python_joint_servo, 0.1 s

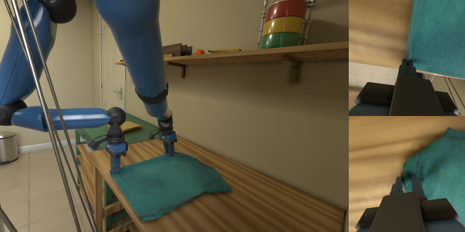R joints -43 45 26 -11 -61 48, 551 174 19, 25 0 -97, 0 -100 0, 26. L joints -21 -29 122 0 -93 21, 243 153 25, 0 0 -100, 0 -100 0, 4. Torso joints 739. Base. Camera 6 -445 397, 65 73 -21, 75 -65 8
right.servo_j([-0.754, 0.784, 0.458, -0.196, -1.070, 0.831])
right.gripper.move(0.026)
left.servo_j([-0.361, -0.509, 2.131, 0.005, -1.623, 0.364])
left.gripper.move(0.004)
torso.move(0.739)
base.move(0.000, 0.000, 0.000)

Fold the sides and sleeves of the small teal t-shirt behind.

right.servo_j([-0.746, 0.763, 0.498, -0.183, -1.090, 0.815])
right.gripper.move(0.018)
left.servo_j([-0.361, -0.508, 2.131, 0.004, -1.624, 0.365])
left.gripper.move(0.006)
